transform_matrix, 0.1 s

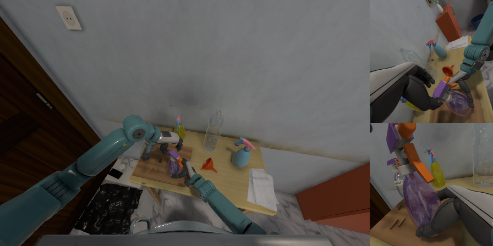R 404 52 59, 18 83 -53, 98 -21 0, 72, tips 16 4 126, 23 92 127, 7 90 125. L 404 58 252, 0 0 -100, -46 89 0, 40, tips 15 -19 124, 21 -74 126, 4 -74 125. Base. Head 0 46. Camera 104 0 743, 70 0 -72, 0 -100 0
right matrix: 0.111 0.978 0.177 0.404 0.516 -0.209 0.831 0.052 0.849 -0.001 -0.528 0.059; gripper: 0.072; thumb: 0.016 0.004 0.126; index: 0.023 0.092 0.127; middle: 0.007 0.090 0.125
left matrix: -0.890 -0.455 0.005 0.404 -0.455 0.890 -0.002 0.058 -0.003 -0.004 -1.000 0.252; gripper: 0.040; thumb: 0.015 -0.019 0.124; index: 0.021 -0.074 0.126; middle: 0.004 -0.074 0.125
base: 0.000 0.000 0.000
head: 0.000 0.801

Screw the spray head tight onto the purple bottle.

right matrix: 0.112 0.978 0.177 0.404 0.515 -0.209 0.831 0.052 0.850 -0.002 -0.527 0.059; gripper: 0.058; thumb: 0.017 0.022 0.126; index: 0.023 0.088 0.128; middle: 0.006 0.078 0.124
left matrix: -0.798 -0.603 0.003 0.404 -0.603 0.798 0.002 0.058 -0.004 0.000 -1.000 0.252; index: 0.021 -0.075 0.126; middle: 0.004 -0.075 0.125
